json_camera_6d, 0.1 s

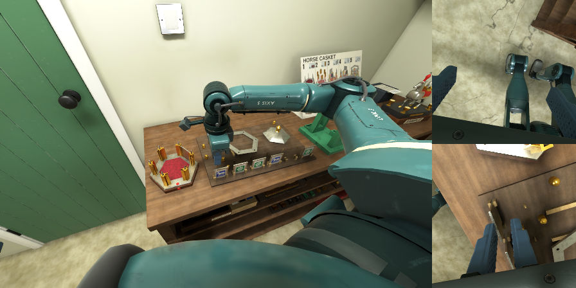R 2 45 507, 0 72 69, -20 -68 71, 18. L -364 164 194, -1 72 69, 87 -34 36, 110. Base. Head -29 43. Camera 485, 0 -73 -69
{"right": {"position": [0.002, 0.045, 0.507], "rotation": [-0.981, 0.137, -0.139, -0.195, -0.676, 0.710], "gripper": 0.018}, "left": {"position": [-0.364, 0.164, 0.194], "rotation": [-0.492, -0.603, 0.628, 0.871, -0.335, 0.360], "gripper": 0.110}, "base": [0.000, 0.000, 0.000], "head": [-0.514, 0.758]}

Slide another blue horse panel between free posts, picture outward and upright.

{"right": {"position": [0.012, 0.059, 0.511], "rotation": [-0.962, 0.192, -0.196, -0.274, -0.663, 0.696], "gripper": 0.018}, "left": {"position": [-0.364, 0.164, 0.194], "rotation": [-0.492, -0.604, 0.627, 0.871, -0.335, 0.360], "gripper": 0.110}, "base": [0.000, 0.000, 0.000], "head": [-0.513, 0.758]}
